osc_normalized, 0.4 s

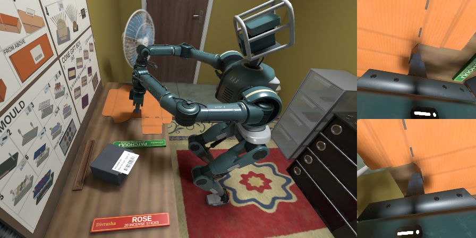R 596 -258 50, 12 2 -99, -6 100 1, 0. L 576 41 48, 12 1 -99, -7 100 0, 0. Base. Camera 463 786 634, -11 -76 -64, -99 5 11

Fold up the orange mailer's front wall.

[-0.268, -0.011, 0.036, -0.009, 0.151, 0.000, 0.71, -0.333, 0.059, 0.028, -0.040, 0.095, 0.007, 0.99, 0.000, 0.000, 0.000]
